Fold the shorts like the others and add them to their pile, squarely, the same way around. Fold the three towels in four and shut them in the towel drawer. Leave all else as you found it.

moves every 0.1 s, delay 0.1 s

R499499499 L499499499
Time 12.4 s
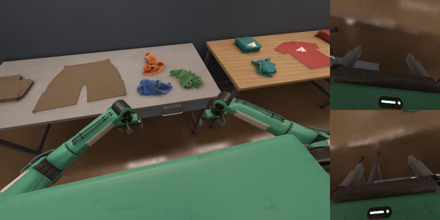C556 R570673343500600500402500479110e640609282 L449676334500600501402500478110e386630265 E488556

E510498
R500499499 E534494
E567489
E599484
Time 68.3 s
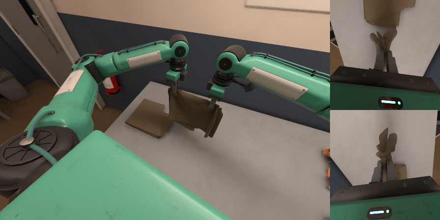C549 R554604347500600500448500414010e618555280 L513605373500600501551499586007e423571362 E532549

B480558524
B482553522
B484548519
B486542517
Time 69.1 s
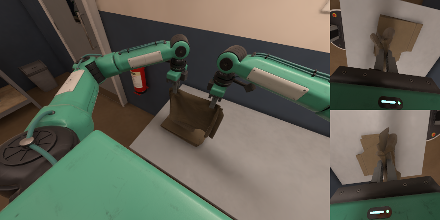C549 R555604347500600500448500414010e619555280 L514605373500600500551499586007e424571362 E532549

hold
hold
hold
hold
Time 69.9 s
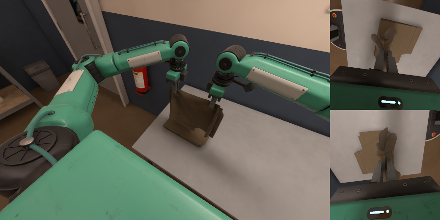C549 R554604347500600500448500414010e618555280 L513605373500600501551499586007e424571362 E532549

hold
hold
hold
hold
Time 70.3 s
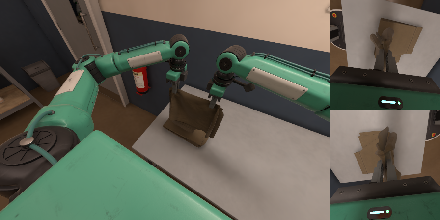C549 R554604347500600500448500414010e618555280 L513605373500600501551499586007e423571362 E532549

hold
hold
hold
hold
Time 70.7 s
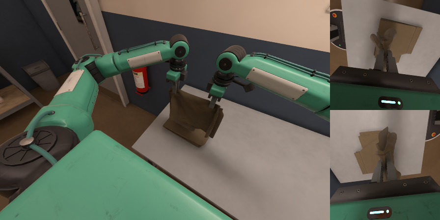C549 R554604347500600500448500414010e618555280 L513605373500600501551499586007e423571362 E532549

hold
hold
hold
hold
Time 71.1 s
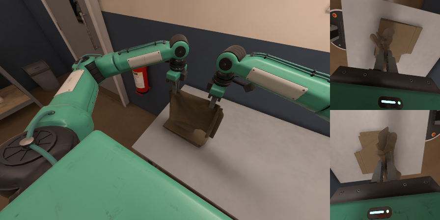C549 R554604347500600500448500414010e618555280 L513605373500600501551499586007e423571362 E532549

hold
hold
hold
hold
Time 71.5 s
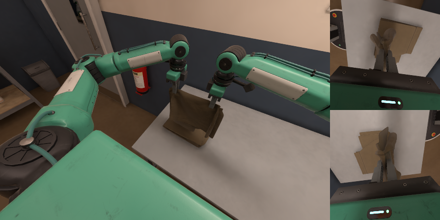C549 R554604347500600500448500414010e618555280 L513605373500600501551499586007e423571362 E532549

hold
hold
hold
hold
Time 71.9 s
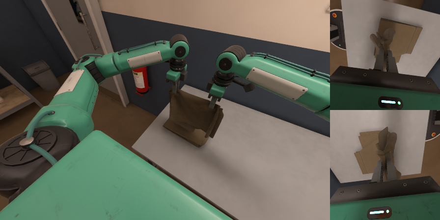C549 R554604347500600500448500414010e618555280 L513605373500600501551499586007e423571362 E532549

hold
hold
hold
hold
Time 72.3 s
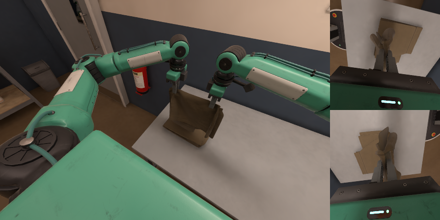C549 R554604347500600500448500414010e618555280 L513605373500600501551499586007e423571362 E532549

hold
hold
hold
R507499509502500499500 L507499509502500499500
R513499520504500497500 L513499520504500498500
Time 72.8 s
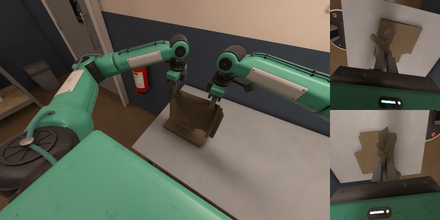C549 R554604347500600500448500414010e618555280 L513605373500600501551499586007e423571362 E532549

R516499525505501497500 L516499525505501497500
R515499524505501497500 L516498525505501497500
R515498523505500497500 L515498524505501497500
R515498523505500497500 L515498524506500497500
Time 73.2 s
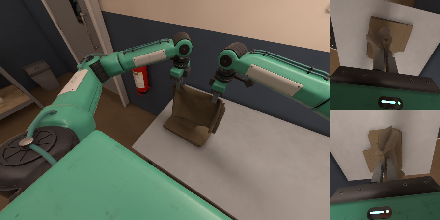C549 R560605357504600506448507415010e616554282 L519605383504600506552493585007e428571363 E532549

R515498523506501497500e493497505 L516498523506500497500
R515499523506501497500e492497506 L516498523506501497500
R515499523505500497500e491497506 L515498524505501497500
R515499523505500497500e490500507 L515498524505500497500
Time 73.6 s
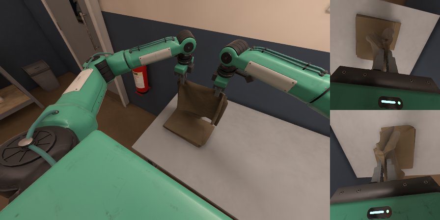C549 R566605368508599513447515416010e613553283 L526605394508599513553485584007e433571364 E532549

R515498523505501497500 L515499523505500497500
R515499523505501497500 L516499522506501496500
R515500523506500496500 L515499523506501496500
R515500522506500496500 L515499523506500497500e514498501
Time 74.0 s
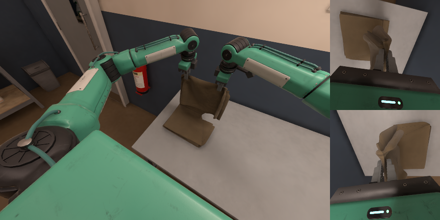C549 R572605379512597519447523418010e609553286 L532605405512597520552477582007e439570365 E532549

R515502522506500497500 L516502522506500497500e515498501
R516504522506500497500 L516504522506500496500
R516507521506500496500 L516506522506500496500
R516508521506500496500 L516507521506500496500
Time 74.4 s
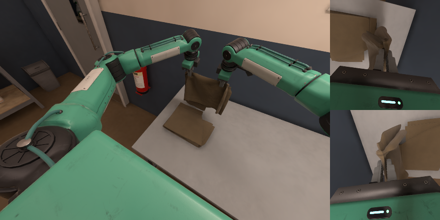C549 R579606390517595527449532420010e606554288 L539606415517595527551468580007e444570366 E532549

R516509521506500496500 L517508520506500496500
R515508519505500497500 L515508519506500496500
R510504511504500498500 L510505511
R503501502502500499500 L503500503
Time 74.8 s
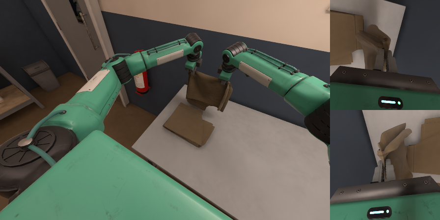C549 R586611400522591535451541423006e600558291 L546611426522591535549459577007e451573365 E532549

hold
L500497497501500500500
hold
hold
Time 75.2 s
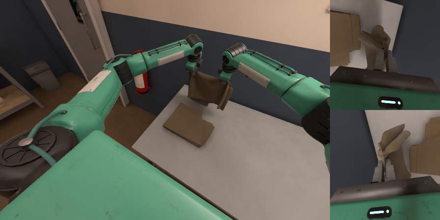C549 R586611401523591536451542424006e601558291 L546611426523591536549458576007e451573365 E532549

hold
hold
hold
hold
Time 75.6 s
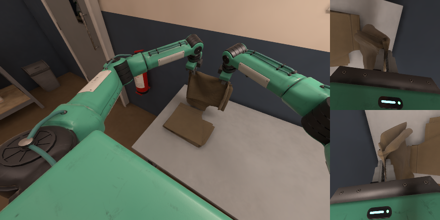C549 R586611401523591536451542424006e600558291 L546611426522591536549458576007e451573365 E532549

R500498498
R500498498
hold
R499501497 L499501498501500499500
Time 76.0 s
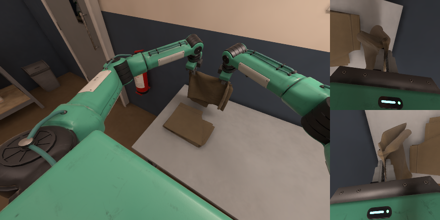C549 R586611401523591536451542424006e600558291 L546611426522591536549458576007e451573365 E532549

R499508497501500499500e497503501 L498508498
R498514497502500498500 L498514497502500498500
R498514496503500498500 L497515496503500498500
R497513494 L496514494
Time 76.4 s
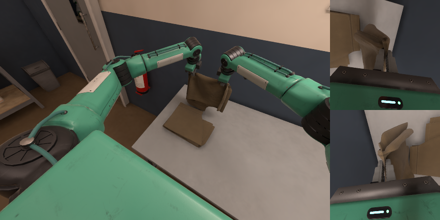C549 R586614400524590537451544424006e601559291 L546614426524590537548456576007e449575365 E532549

R496511491502500499500 L496511492502500499500
R494510488502500498500 L494510489502500498500
R493509486502500498500 L492509487502500498500
R492509486502500499500 L492508486502500499500
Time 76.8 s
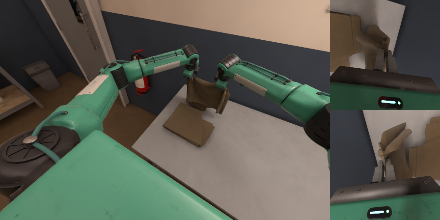C549 R583621397526588540453548426006e605562288 L543621423526588540547452574007e442580364 E532549

R492509486502500499500 L492509486502500499500
R493509487502500499500 L492508487502500499500e489503498
R493509487502500499500 L492509488502500499500
R492509487502500499500 L492508488502500498500
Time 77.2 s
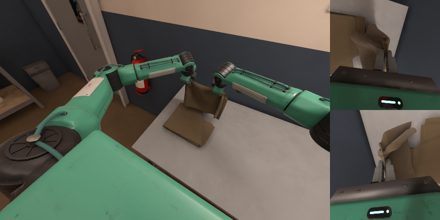C549 R580625393527587542453550427006e607563287 L540625418527587542547450573007e438581363 E532549

R492509487502500498500 L492509487502500498500
R492508488502500498500 L492509487502500499500
R492509488 L492509488502500499500
R492509488502500499500e501503499 L492509488502500499500
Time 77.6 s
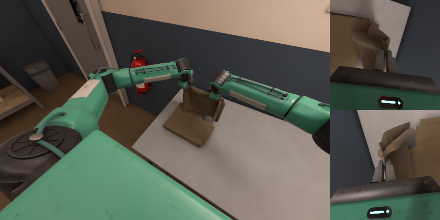C549 R576630387529585545454553429006e610566285 L536630413529585545545447571007e431585361 E532549

R492508488 L492509488502500499500
R493508487502500499500 L492508488502500499500
R493509487502500499500 L492508487502500499500
R492509488502500499500 L492509487502500499500
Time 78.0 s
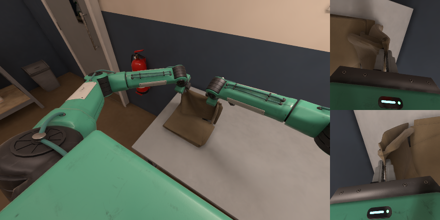C549 R573633383530583547455555430006e611566285 L533633409530583547545444570007e427586360 E532549

R492509488502500498500 L492509488502500499500
R492510488502500498500 L493509488502500499500
R493510488502500499500 L493509489502500499500
R493509488502500499500 L492510489502500498500
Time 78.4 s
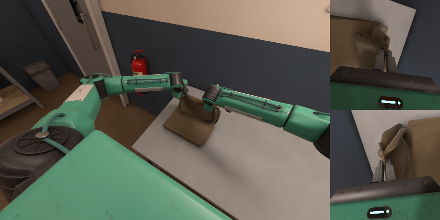C549 R570639378532581549456559432006e612570284 L530638404532581549544441568007e421589357 E532549

R493509488502500499500 L492510488502500498500
R493509488502500498500 L492509488503500499500
R492510488503500498500e497505501 L492509488503500499500
R492510489 L493510488502500498500
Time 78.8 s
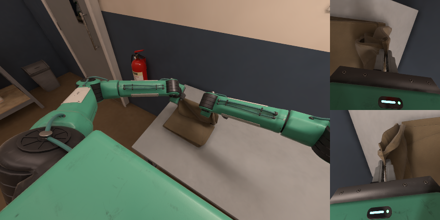C549 R567643374533579551457561433006e612572284 L527643400533579552542439566006e417591355 E532549

R493510489502500499500 L493510488502500498500
R495508490502500499500 L494508491502500499500
R497503494 L497503495
hold
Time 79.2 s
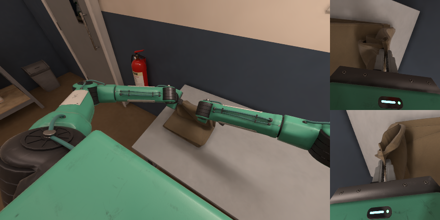C549 R564647370535577554458564435006e611574284 L524647396535577554541436565006e413593353 E532549

hold
hold
hold
R497503494501500499500 L497503494501500500500
R494507489502500498500 L494507489502500499500
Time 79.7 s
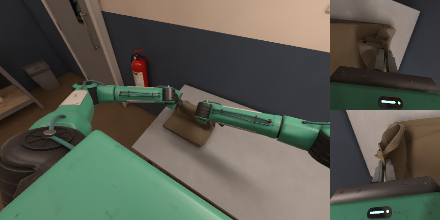C549 R564648370535577554458564435006e611574284 L524648396535577554541436565006e413593353 E532549

R493509487503500498500 L493509487503500498500
R493509487503500498500 L493507487503500498500
R494509488503500498500 L493508487503500499500
R494509488 L493509487503500499500
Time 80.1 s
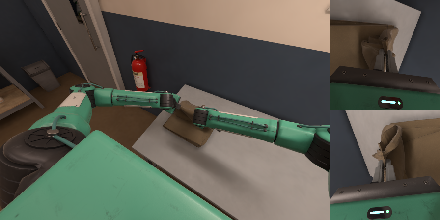C549 R561652366537574556460567438006e611578283 L521651392536574556540433563006e410595351 E532549

R494509487502500499500 L493510488502500499500
R494509488503500498500 L493509488502500499500
R493509488503500498500e496506501 L493508488503500499500e495503496
R493509487502500498500 L493509488503500498500
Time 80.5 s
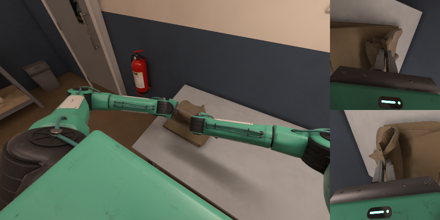C549 R558656361538571559461570440006e610581283 L518656387537572559539430560006e407598348 E532549

R494509488502500499500 L494509487502500498500
R494510488503500499500 L494509487502500499500
R494509487503500498500 L493509487503500499500
R493509487503500498500 L493509487503500498500
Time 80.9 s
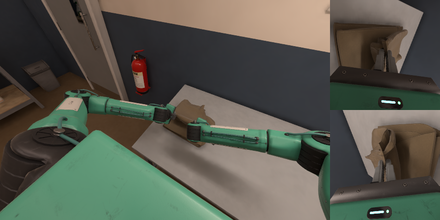C549 R555660357540569561463573442006e608585283 L515660382539569561537427558006e404599346 E532549

R493509488503500498500 L493509488503500498500
R494509488503500498500 L493509488503500498500
R494510488 L494510488503500498500
R494510488502500498500 L494510488503500499500
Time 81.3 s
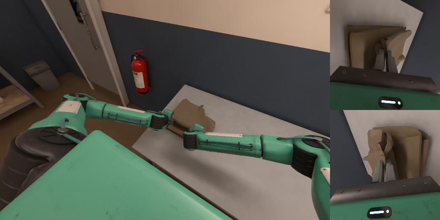C549 R552665352541565564465576445006e606589283 L512665378541565564535424555006e401602342 E532549

R495511489503500498500e493508501 L495510489503500499500
R494511490504500498500 L495511490503500498500
R495511490503500498500 L495512490503500498500
R496511490503500498500 L495511490503500498500
